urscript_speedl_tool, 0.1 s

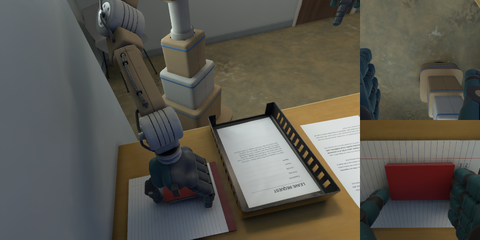R -77 561 229, 2 99 -10, 99 -1 14, 114, tips 0 -71 180, 43 69 183, 14 69 183, -14 69 183, -43 69 183. L 614 375 866, 0 100 0, -58 0 -81, 156, tips 0 97 180, 43 -93 183, 14 -93 183, -14 -93 183, -43 -93 183. Camera 598, -11 73 67, 99 14 0

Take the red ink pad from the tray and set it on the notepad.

speedl(in_tool([0.100, -0.008, -0.021, 0.00, 0.00, 0.00]), a=5) # right
rq_move(56) # right
set_thumb([0.000, -0.022, 0.000]) # right
set_index([0.000, 0.021, 0.000]) # right
set_middle([0.000, 0.021, 0.000]) # right
set_ring([0.000, 0.021, 0.000]) # right
set_little([0.000, 0.021, 0.000]) # right
speedl(in_tool([0.005, 0.003, 0.003, 0.00, 0.00, 0.00]), a=5) # left
rq_move(0) # left
set_thumb([0.000, 0.000, 0.000]) # left
set_index([0.000, 0.000, 0.000]) # left
set_middle([0.000, 0.000, 0.000]) # left
set_ring([0.000, 0.000, 0.000]) # left
set_little([0.000, 0.000, 0.000]) # left
